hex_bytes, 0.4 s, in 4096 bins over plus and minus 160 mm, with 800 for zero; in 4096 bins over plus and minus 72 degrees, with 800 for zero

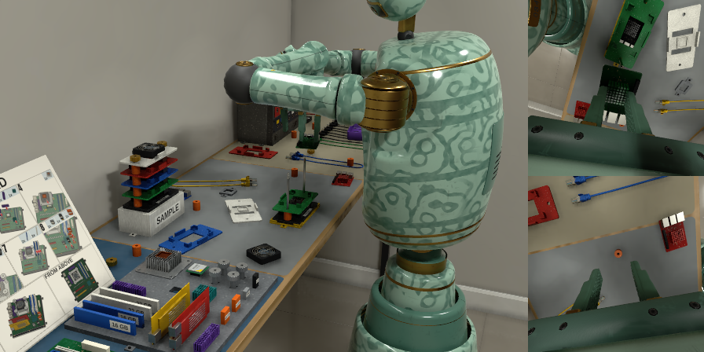R 93 543 1914, 7 98 18, 92 0 -38, 43. L 123 509 1707, 0 100 1, -98 -1 21, 27. Base. Camera 698, 0 34 94, 100 -1 0

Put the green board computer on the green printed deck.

755803BA67FF9198019AEB95AB67E57FE807881CE9800800800
